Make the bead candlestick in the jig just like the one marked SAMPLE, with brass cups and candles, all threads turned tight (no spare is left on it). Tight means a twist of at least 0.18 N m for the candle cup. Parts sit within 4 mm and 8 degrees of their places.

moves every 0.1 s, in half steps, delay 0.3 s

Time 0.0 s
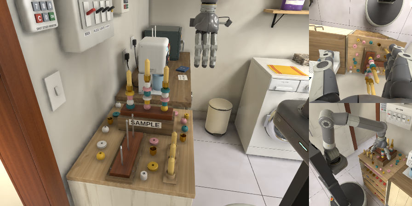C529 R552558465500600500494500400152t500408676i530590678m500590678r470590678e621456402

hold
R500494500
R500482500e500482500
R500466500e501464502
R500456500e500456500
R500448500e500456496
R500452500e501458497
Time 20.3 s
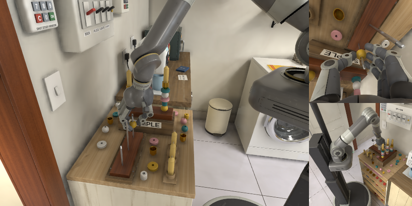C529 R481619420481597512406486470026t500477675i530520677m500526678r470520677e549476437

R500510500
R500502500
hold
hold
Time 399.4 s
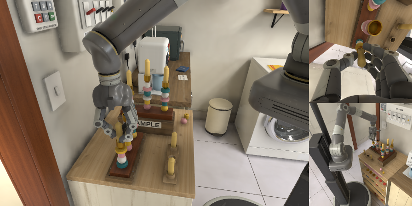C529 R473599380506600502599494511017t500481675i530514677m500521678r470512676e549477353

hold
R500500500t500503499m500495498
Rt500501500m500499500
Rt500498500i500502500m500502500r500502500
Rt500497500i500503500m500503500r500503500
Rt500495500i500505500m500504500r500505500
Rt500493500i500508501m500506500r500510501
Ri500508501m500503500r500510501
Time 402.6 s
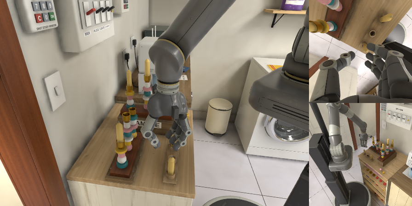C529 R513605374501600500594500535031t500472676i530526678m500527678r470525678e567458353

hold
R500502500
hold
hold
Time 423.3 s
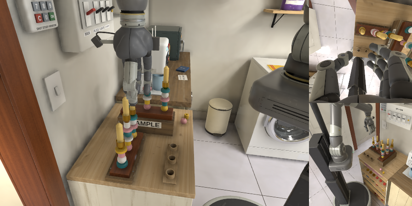C529 R488561378500600500506500600045t500465676i530533678m500533678r470533678e575445373

hold
hold
hold
hold
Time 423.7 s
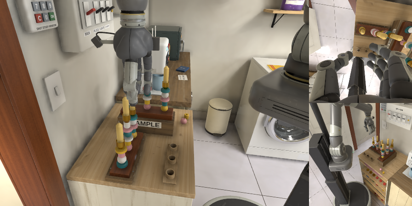C529 R488561378500600500506500600045t500465676i530533678m500533678r470533678e575445373

R500498500
hold
hold
hold
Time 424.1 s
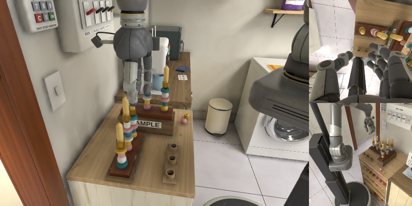C529 R488561378500600500506500600045t500465676i530533678m500533678r470533678e575445373

done
